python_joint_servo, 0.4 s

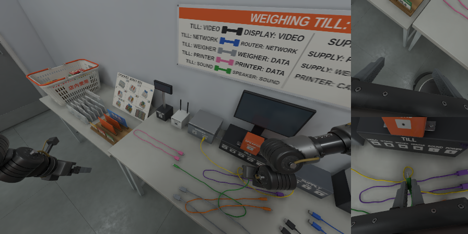R joints 88 46 -125 137 -70 -56 12, 418 -331 84, 48 -10 -87, -21 -98 0, 11. L joints 73 81 -88 132 -59 -26 -58, 414 424 137, 41 -8 -91, -17 -98 0, 110. Torso joints 780. Base. Head 0 42. Camera 134 0 682, 74 0 -67, 0 -100 0
right.servo_j([1.541, 0.801, -2.183, 2.385, -1.225, -0.972, 0.202])
right.gripper.move(0.011)
left.servo_j([1.282, 1.419, -1.544, 2.300, -1.031, -0.461, -1.005])
left.gripper.move(0.110)
torso.move(0.780)
base.move(0.000, 0.000, 0.000)
head.move(0.000, 0.737)

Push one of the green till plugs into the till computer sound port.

right.servo_j([1.469, 0.835, -2.198, 2.234, -1.229, -0.965, 0.369])
right.gripper.move(0.000)
left.servo_j([1.280, 1.420, -1.545, 2.294, -1.026, -0.459, -1.011])
